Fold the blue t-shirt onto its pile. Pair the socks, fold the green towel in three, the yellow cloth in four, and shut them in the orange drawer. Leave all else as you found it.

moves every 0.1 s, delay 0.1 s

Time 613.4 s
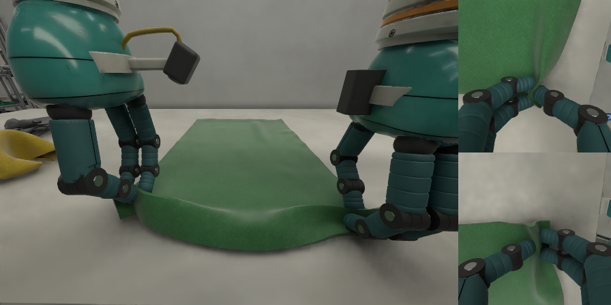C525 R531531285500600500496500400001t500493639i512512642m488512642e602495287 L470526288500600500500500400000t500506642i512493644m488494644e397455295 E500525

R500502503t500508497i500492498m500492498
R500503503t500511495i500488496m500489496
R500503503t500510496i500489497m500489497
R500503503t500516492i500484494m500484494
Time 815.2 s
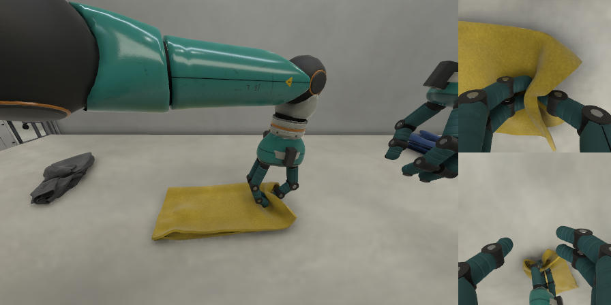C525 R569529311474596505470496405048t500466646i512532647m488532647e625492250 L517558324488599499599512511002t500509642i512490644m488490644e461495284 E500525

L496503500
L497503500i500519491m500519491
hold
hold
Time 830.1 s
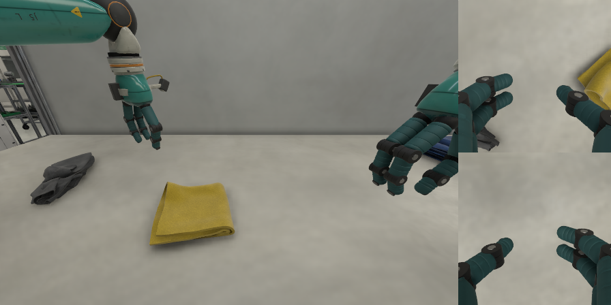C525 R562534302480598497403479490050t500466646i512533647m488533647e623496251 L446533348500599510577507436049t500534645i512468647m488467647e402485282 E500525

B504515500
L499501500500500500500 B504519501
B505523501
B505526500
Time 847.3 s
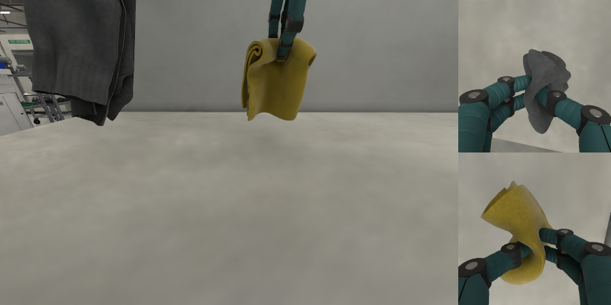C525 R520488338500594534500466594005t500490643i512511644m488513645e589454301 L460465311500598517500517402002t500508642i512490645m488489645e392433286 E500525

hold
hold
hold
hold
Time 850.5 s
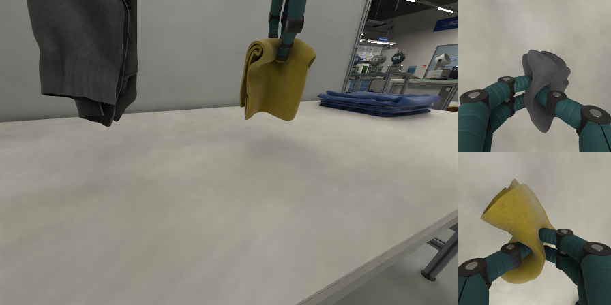C525 R520488338499594534500466594004t500490643i512511644m488512645e586454303 L461465311500598517500517402001t500508642i512490645m488490645e389433284 E500525

Rm500479490 B494474464
Rt500525485i500480491 B496478470
B497483476
B497487482
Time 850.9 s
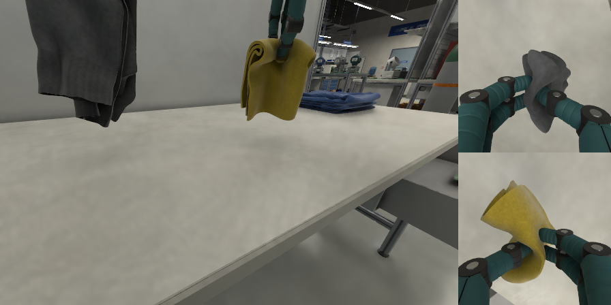C525 R520488338499594534500466594004t500490643i512511644m488512645e587454302 L461465311500598517500517402001t500508642i512490645m488490645e390433285 E500525

B498492488
hold
B502499495
B505498488
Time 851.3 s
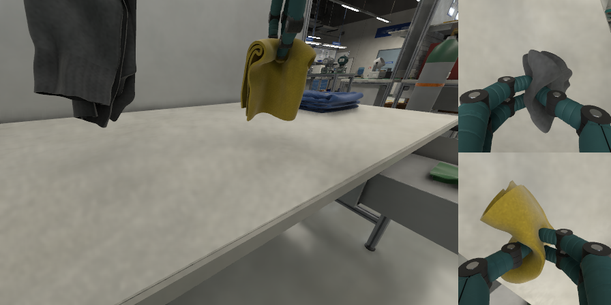C525 R520488338499594534500466594004t500490643i512511644m488512645e589454301 L461465311500598517500517402001t500508642i512490645m488490645e392433286 E500525

B509496478
B512493468
B515491460
B518490452
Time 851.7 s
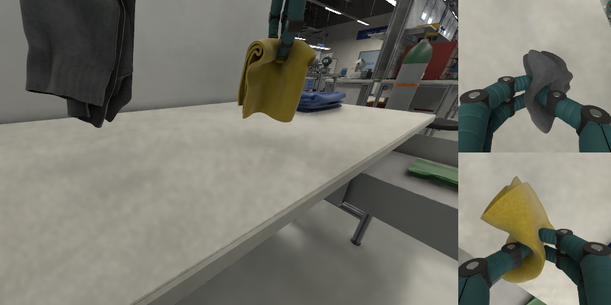C525 R520488338500594534500466594004t500490643i512511644m488512645e587454302 L460465311501598517500517402001t500508642i512490645m488490645e390433283 E500525

B521489445
B523488439
B525486433
B527485429
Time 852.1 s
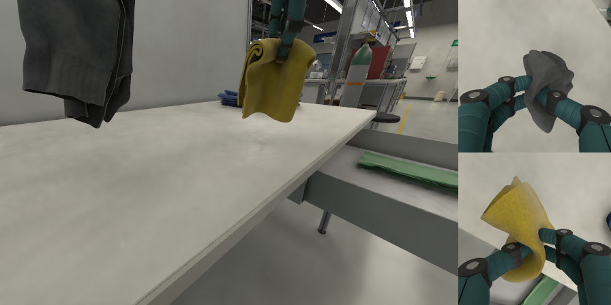C525 R520488338500594534500466594004t500490643i512511644m488512645e586454302 L460465311501598517500517402001t500508642i512490645m488490645e389433282 E500525

Lt500477486 B528484425
B529483422
B530483420
B530483420
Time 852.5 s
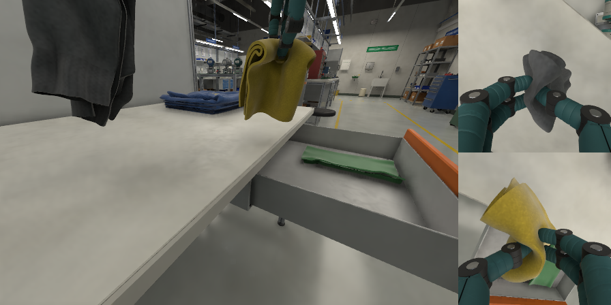C525 R520488338500594534500466594004t500490643i512511644m488512645e586454302 L460465311500598517500517402001t500508642i512490645m488490645e389433281 E500525

B530483420
B529484422
B528484424
B527485428
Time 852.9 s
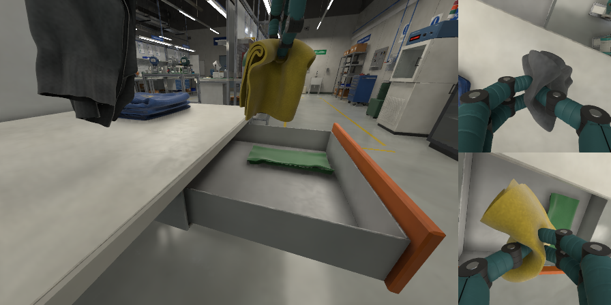C525 R520488338500594534500466594004t500490643i512510644m488512645e586454302 L461465311500599517500517401001t500508642i512490645m488490645e389433281 E500525

B525486433
B523487439
B521489445
B518491452
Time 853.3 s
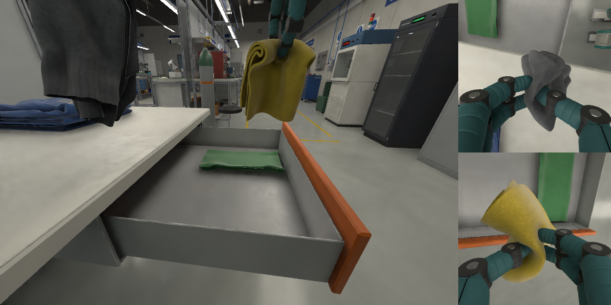C525 R520488338499594534500466594004t500490643i512510644m488512645e587454302 L461465311500599517500517401000t500508642i512490645m488490645e390433282 E500525

B515492460
B512494468
B509496477
B505497486
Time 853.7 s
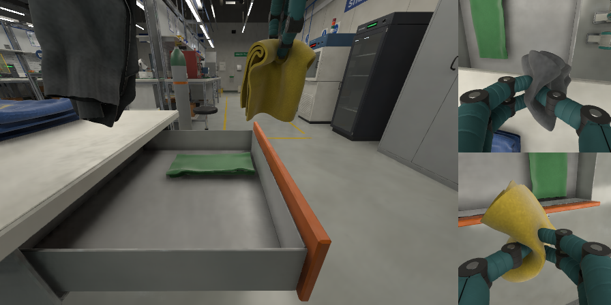C525 R520488338499594534500466594004t500490643i512510644m488512645e588454301 L461465311500599517500517401000t500508642i512490645m488490645e391433284 E500525

hold
R500499499
hold
hold
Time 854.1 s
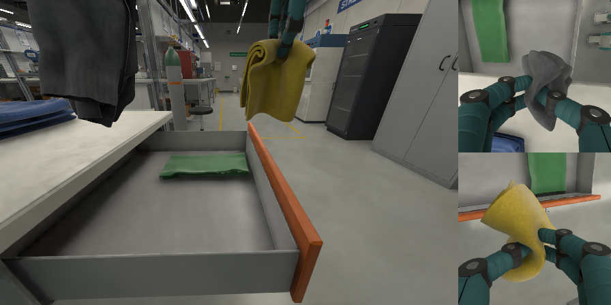C525 R520487338500594534500466594004t500490643i512510644m488512645e589454301 L461465311500598517500517402000t500508642i512490645m488490645e392433286 E500525

hold
hold
hold
hold
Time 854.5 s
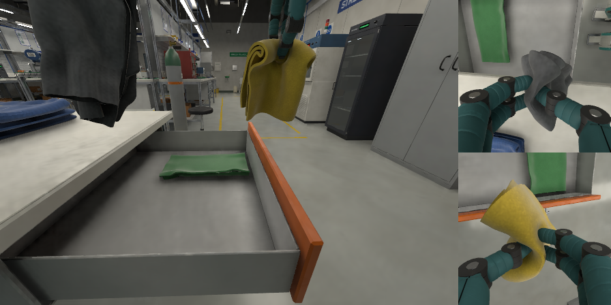C525 R520487338500594534500466594004t500490643i512510644m488512645e589454301 L460465311500598517500517402000t500508642i512490645m488490645e392433286 E500525

hold
hold
E500505
E500524
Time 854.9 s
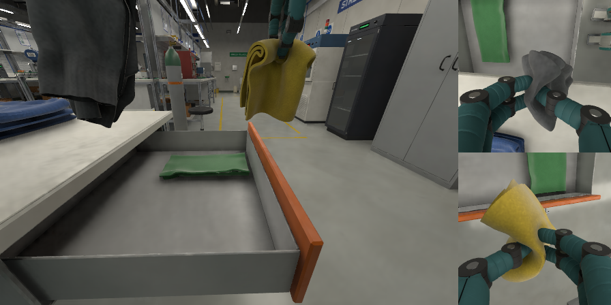C525 R520487338500594534500466594004t500490643i512510644m488512645e589454301 L460465311500598517500517402000t500508642i512490645m488490645e392433286 E500525

E500548
E500560
E500551
hold
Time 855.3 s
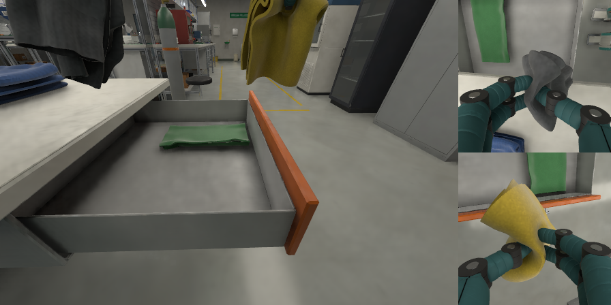C536 R520484339500594534500466594004t500490643i512510644m488512645e589451302 L461461312500598517500517402000t500508642i512490645m488490645e392429287 E500536

hold
hold
hold
hold
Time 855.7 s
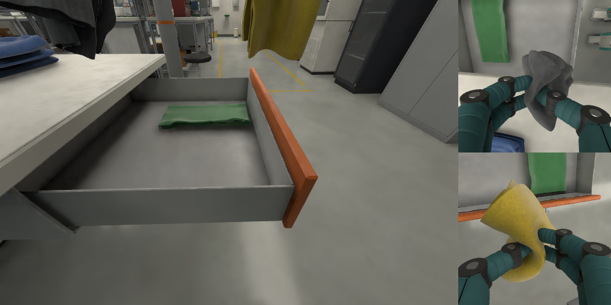C540 R520482340500594534500466594004t500490643i512510644m488512645e589449303 L461460313500598517500517402000t500508642i512490645m488490645e392427288 E500540

hold
hold
hold
hold
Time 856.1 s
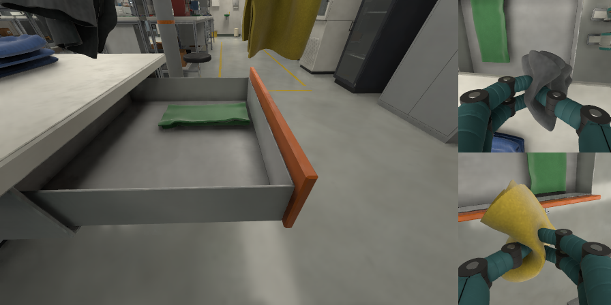C540 R520482340500594534500466594004t500490643i512510644m488512645e589449303 L461460313500598517500517402000t500508642i512490645m488490645e392427288 E500540

hold
hold
hold
hold
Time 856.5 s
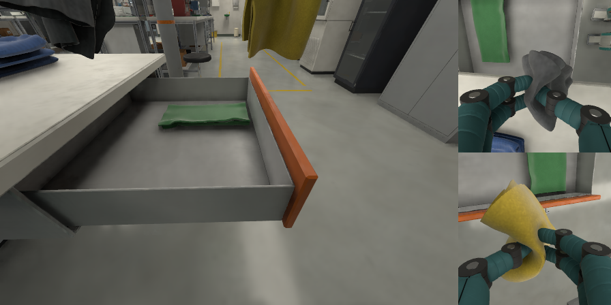C540 R520482340500594534500466594004t500490643i512510644m488512645e589449303 L461460313500598517500517402000t500508642i512490645m488490645e392427288 E500540

hold
hold
R490507500502500500500
R480514500504499500500
R476517500504499500500
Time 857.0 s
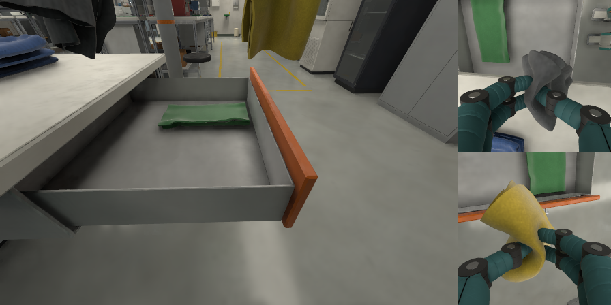C540 R519483340500593535500465593004t500490643i512510644m488512645e588450303 L461460313500598517500517402000t500508642i512490645m488490645e392427288 E500540

R477517501505499500500
R479519501505499500500
R481519501505499500500
R484520502505499500500
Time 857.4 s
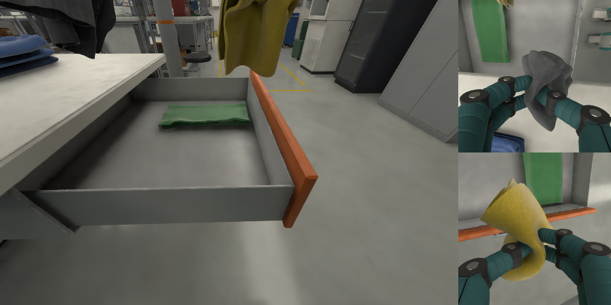C540 R509491341499591542498458591004t500490643i512511644m488512646e581454307 L461460313500598517500517402000t500508642i512490645m488490645e392427288 E500540

R485521502505499501500
R486522502506500501500
R487524502507500501500
R487526503507500500500
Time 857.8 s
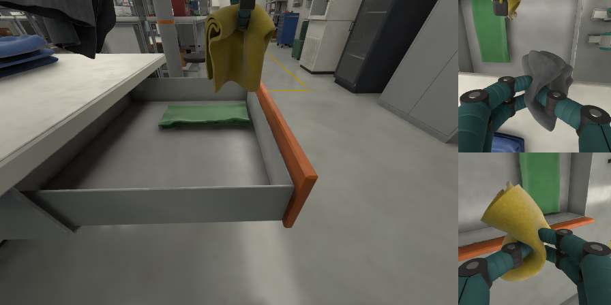C540 R502501342498587549497451587004t500490643i512511644m488512646e576460308 L461460313500598517500517402000t500508642i512490645m488490645e392427288 E500540

R488526504507500500500e491514501
R490527504507500501500m500478489e492512501
R492527504507500501500e493515500
R493526503507500500500
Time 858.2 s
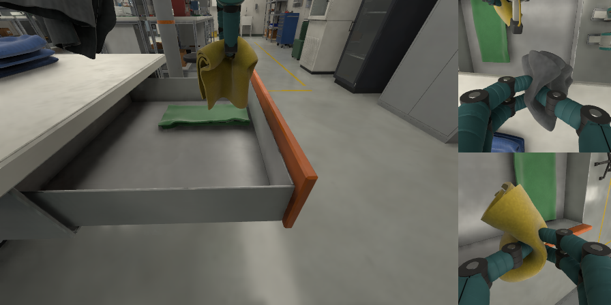C540 R497512344498582557497443582004t500491643i512511645m488512646e572466309 L461460313500598517500517402000t500508642i512490645m488490645e392427288 E500540

R495523502507500500500
R497522501505500501500
R499520502504500501500i500479490
R499519502504500500500
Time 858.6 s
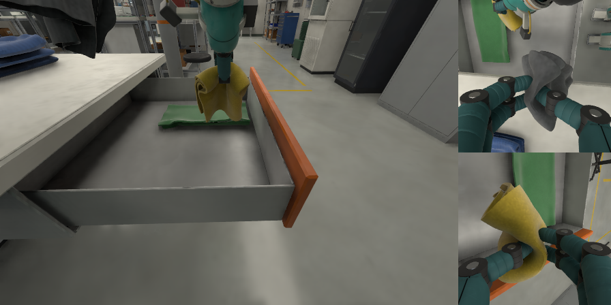C540 R494523345498577564498436576004t500491642i512512645m488512646e570473308 L461460313500598517500517402000t500508642i512490645m488490645e392427288 E500540

R499518501503500500500
R500517500503500500500
R500517501503500500500e499508498
R500516501503500501500e499507498
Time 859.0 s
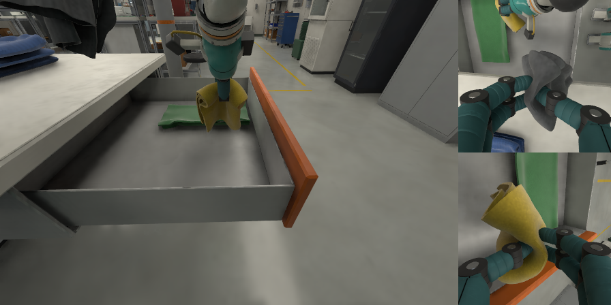C540 R494531345498573568497432573004t500491642i512512645m488512646e569479307 L461460313500598517500517402000t500508642i512490645m488490645e392427288 E500540

R499514500503500501500
R500514500503500500500
R500512500503500500500
R500507500
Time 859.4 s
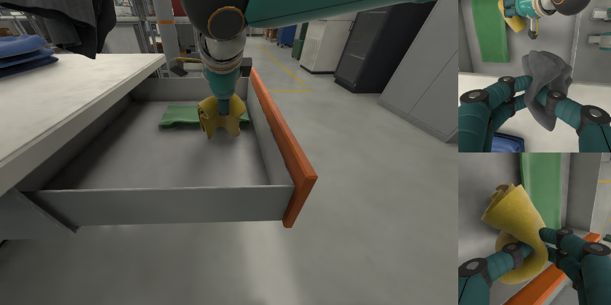C540 R494538346497570571498429570004t500491642i512512645m488512646e568483306 L461460313500598517500517402000t500508642i512490645m488490645e392427288 E500540

hold
hold
hold
hold
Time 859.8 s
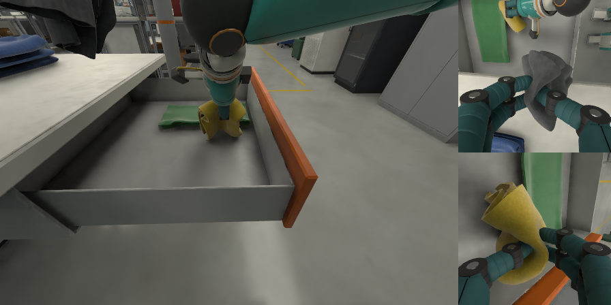C540 R494539346497570572497428570004t500491642i512512645m488512646e568484306 L461460313500598517500517402000t500508642i512490645m488490645e392427288 E500540

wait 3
R500503496502500500500
R500507493503500501500
R500508492503500501500
R500508492503500500500
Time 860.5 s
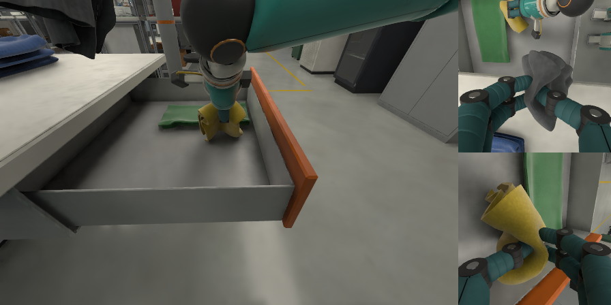C540 R494541344497568573498427568004t500491642i512512645m488512646e568485305 L461460313500598517500517402000t500508642i512490645m488490645e392427288 E500540

R500508492503500500500
R500507492503500500500
R500507492
R501507493
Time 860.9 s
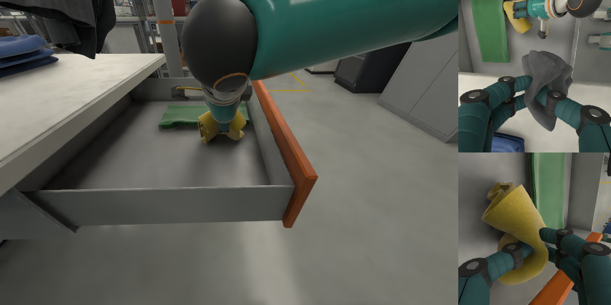C540 R494544341497565576498424565004t500491642i512512645m488512646e567489304 L461460313500598517500517402000t500508642i512490645m488490645e392427288 E500540

R501507493e499502499
R500507493
R500506493
R500506493
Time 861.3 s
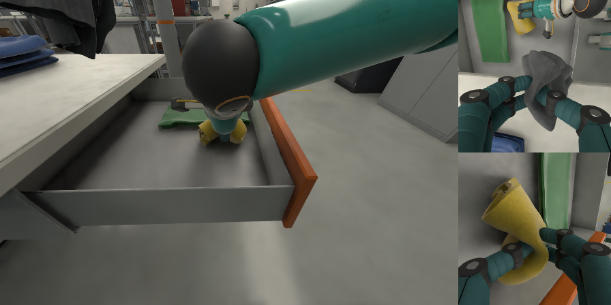C540 R494547338497565576497424565004t500491642i512512645m488512646e567491303 L461460313500598517500517402000t500508642i512490645m488490645e392427288 E500540

R500506494
R500507494499500500500
R500507493
R500507493
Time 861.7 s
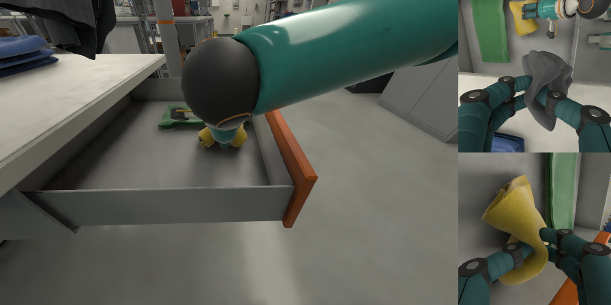C540 R494550335497565576497424565004t500491642i512512645m488512646e567493302 L461460313500598517500517402000t500508642i512490645m488490645e392427288 E500540

R501507494499500500500
R501507495498500500500
R500508495498500500500
R500508494498500500500
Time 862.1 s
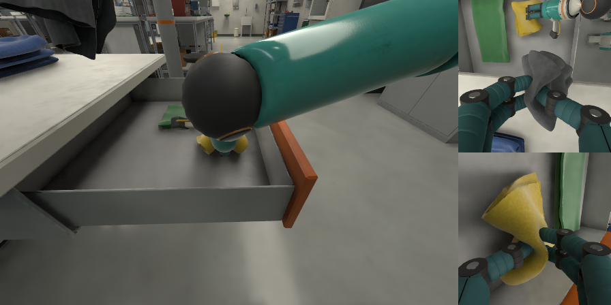C540 R495553332497567574497425567004t500491642i512512645m488512646e567495301 L461460313500598517500517402000t500508642i512490645m488490645e392427288 E500540

R500507494498501500500
R500507495498501500500e499501500
R500508495498500500500
R500508495498500500500
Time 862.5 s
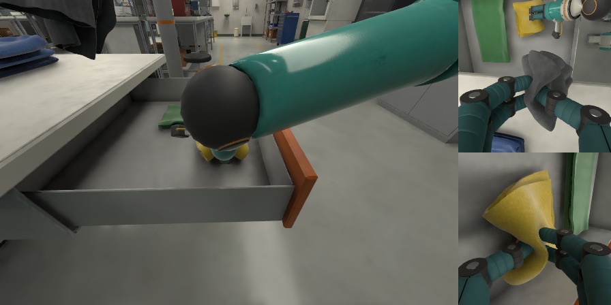C540 R495557330498569572497428569004t500491642i512512645m488512646e566497300 L461460313500598517500517402000t500508642i512490645m488490645e392427288 E500540

hold
R500501499499500501500
hold
hold
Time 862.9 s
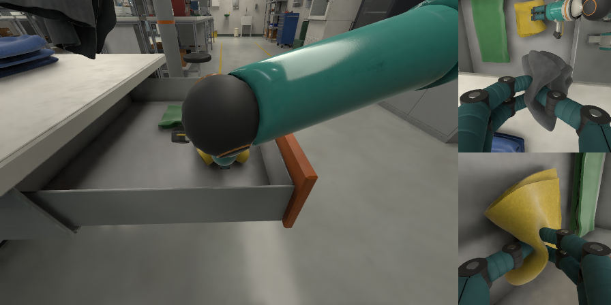C540 R495559328497571571497429571004t500491642i512512645m488512646e566498300 L461460313500598517500517402000t500508642i512490645m488490645e392427288 E500540

R500503500499500500500
R500505500t500523488i500480491m500480490
R500503500499500500500t500520489i500482492m500482491
R500500501t500519491i500483493m500483492
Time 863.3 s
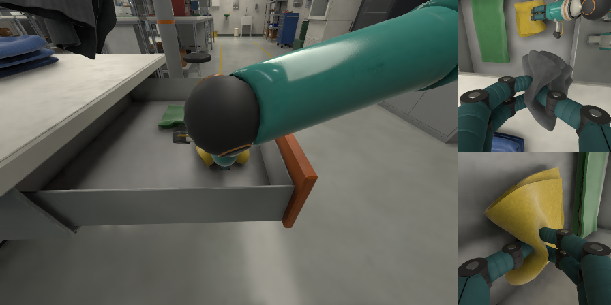C540 R495560328497571570497430571004t500491642i512512645m488512646e566498300 L461460313500598517500517402000t500508642i512490645m488490645e392427288 E500540

Rt500513494i500488495m500487494
R500499502t500500499i500498499m500498499
R500498503t500490502i500506500m500506500
R500498503t500491502i500505500
